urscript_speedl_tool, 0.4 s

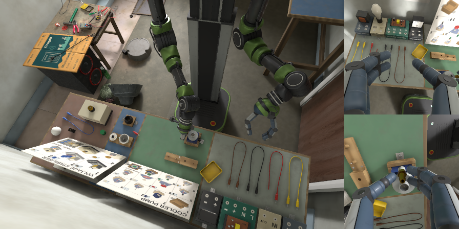R -44 1007 328, 0 100 3, 38 -2 93, 19, tips 0 -19 145, 12 18 147, -12 18 146. L 258 796 241, -21 71 -68, -95 0 30, 39, tips 0 29 146, 12 -28 147, -12 -28 146. Base. Camera 1912, -11 91 40, 99 12 0

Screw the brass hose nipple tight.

speedl(in_tool([-0.002, -0.001, 0.001, 0.01, -0.01, -0.55]), a=5) # right
rq_move(216) # right
set_thumb([0.000, 0.000, 0.000]) # right
set_index([0.000, 0.000, 0.000]) # right
set_middle([0.000, 0.000, 0.000]) # right
speedl(in_tool([0.000, 0.001, -0.001, 0.00, 0.00, 0.00]), a=5) # left
rq_move(175) # left
set_thumb([0.000, 0.000, 0.000]) # left
set_index([0.000, 0.000, 0.000]) # left
set_middle([0.000, 0.000, 0.000]) # left
set_base([0.000, 0.000, 0.000])
